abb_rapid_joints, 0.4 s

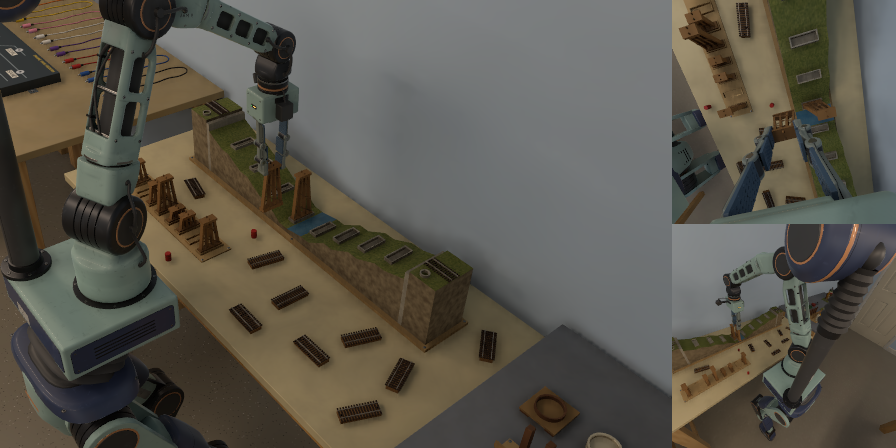R joints -24 17 -12 106 5 58 -81, 465 105 209, 0 1 -100, 100 0 0, 34. Torso joints 337. Base. Camera -370 -1013 1112, 54 58 -61, 76 -65 6
MoveAbsJ [-23.9,16.6,-12.5,106.1,4.7,57.9,-80.9], vmax, fine, tool0;
g_MoveTo 34.0;
Set_torso [336.8];
Set_base [0.0,0.0,0.0];

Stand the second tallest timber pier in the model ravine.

MoveAbsJ [-16.5,25.0,-16.6,97.2,7.8,58.6,-93.0], vmax, fine, tool0;
g_MoveTo 0.0;
Set_base [-0.1,0.0,0.0];
